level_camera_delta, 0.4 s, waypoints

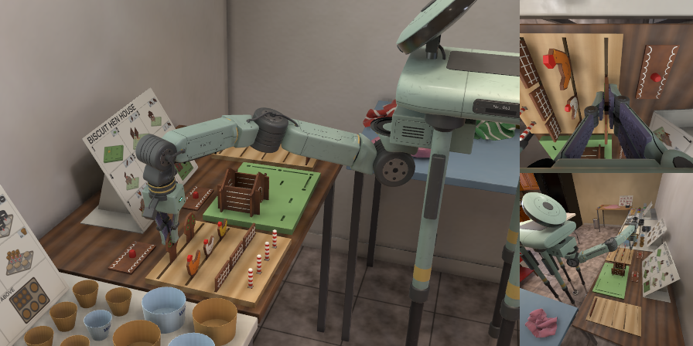R -213 835 1324, 5 98 17, -94 0 33, 6. Base. Camera 926, 0 45 89, 100 -1 0

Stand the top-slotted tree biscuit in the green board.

R510453514500500500502 B500500500
